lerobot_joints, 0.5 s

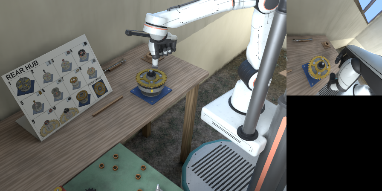R joints -62 1 104 -72 114 80, 371 301 214, 1 -3 -100, 61 -79 3, 26, tips 23 33 155, 23 100 156, 9 62 105, -14 57 94, -31 56 84. Torso joints 394. Base. Camera -481 1053 957, 61 -47 -64, -62 -78 -1
{"j1.pos": -62.3, "j2.pos": 0.7, "j3.pos": 104.0, "j4.pos": -72.3, "j5.pos": 114.2, "j6.pos": 80.4, "grip.pos": 19, "thumb_x.pos": 23.5, "thumb_y.pos": 33.2, "thumb_z.pos": 154.8, "index_x.pos": 23.4, "index_y.pos": 99.9, "index_z.pos": 156.1, "middle_x.pos": 9.2, "middle_y.pos": 61.6, "middle_z.pos": 105.5, "ring_x.pos": -13.8, "ring_y.pos": 57.3, "ring_z.pos": 93.6, "little_x.pos": -30.6, "little_y.pos": 55.6, "little_z.pos": 84.5, "t1.pos": 394.0, "forward.pos": 0.0, "left.pos": 0.0, "turn_left.pos": 0.0}

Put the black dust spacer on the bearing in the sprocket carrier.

{"done": true}
